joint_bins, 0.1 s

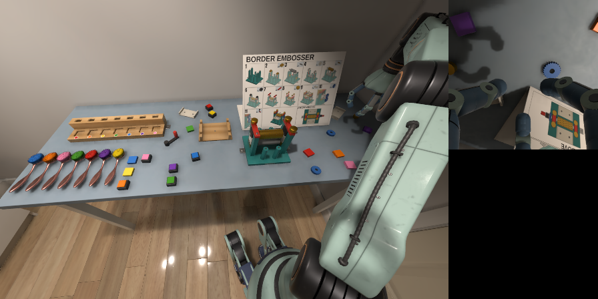R joints 58 34 52 12 86 -133, 359 -495 125, 0 0 -100, 26 97 0, 42, tips 0 -29 147, 26 15 147, -26 15 147. Torso joints 72. Base. Camera 76 185 507, 57 -20 -80, -34 -94 0

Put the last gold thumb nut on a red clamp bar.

128 129 127 128 129 128 76 128 128 128 128 128 128 128 128 128 128 129 125 128
